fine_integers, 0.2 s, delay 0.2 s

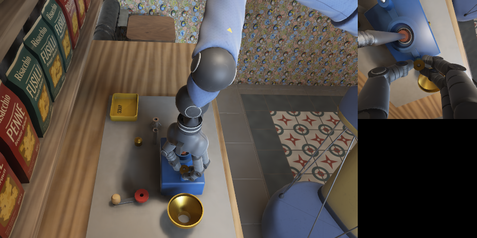R 817 -91 131, 0 0 -100, -65 76 0, 14, tips 0 -19 175, 15 19 177, -15 16 176. Camera 1049 344 843, -29 -63 -72, -93 36 7
81715,-9114,13111,-10920,29450,8,1367,0,-1867,17516,1517,1924,17683,-1517,1577,17626

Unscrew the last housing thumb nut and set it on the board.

81677,-8878,13275,-21806,22525,-6,0,0,674,16271,1517,-123,16879,-1517,-76,16977
